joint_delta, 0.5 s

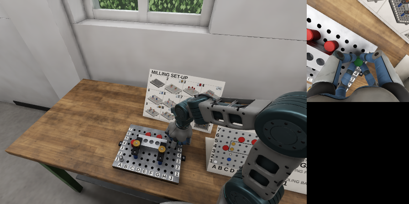R joints 24 -74 3 129 3 42 153, 424 166 919, 10 6 -99, -25 -97 -8, 20, tips 0 -18 157, 21 0 157, 0 21 157, -19 0 157. Torso joints 571. Base. Head 14 43. Camera 20 184 1549, 71 18 -68, 25 -97 0

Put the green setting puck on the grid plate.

R500502514507499478500485t500510495i483500492m500484492r517500491 B500500500 E499500
